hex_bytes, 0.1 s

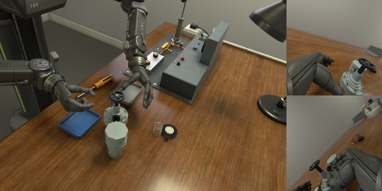R -95 437 447, 99 14 5, 5 0 -100, 16, tips 15 21 97, 14 61 101, 5 37 73, -9 34 55, -18 33 50. L 21 459 497, -45 47 -76, -86 0 51, 81, tips 13 10 103, 18 -89 104, 3 -90 105, -11 -90 102, -24 -88 86. Camera 566, 8 67 74, 99 -12 0

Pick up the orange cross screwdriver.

80080080080080080011A80C7A87E67FA8147F18128E3808800800800800800800800800800800800800000800800800800800800800800800800800800800800800
